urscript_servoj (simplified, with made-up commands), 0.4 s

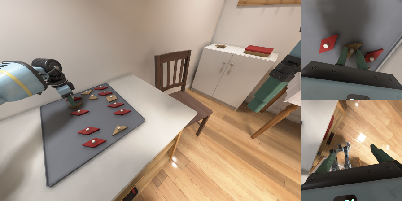R joints 152 58 -77 117 -58 114 -112, 386 -276 275, 0 0 -100, 0 -100 0, 110. L joints 122 45 -86 54 -93 91 -33, 650 447 36, 1 0 -100, 67 74 0, 27. Torso joints 292. Base. Head 1 41. Camera 233 1 420, 75 1 -66, 1 -100 0
right: servoj([2.6456, 1.0183, -1.3407, 2.0452, -1.0175, 1.9911, -1.9632])
right: rq_move(0)
left: servoj([2.1359, 0.7791, -1.5057, 0.9362, -1.6172, 1.5851, -0.5822])
left: rq_move(193)
set_torso([0.292])
set_base([0.000, 0.000, 0.0000])
set_head([0.0087, 0.7183])

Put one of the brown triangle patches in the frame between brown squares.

left: servoj([2.1288, 0.7796, -1.5060, 0.9370, -1.6183, 1.5772, -0.5817])
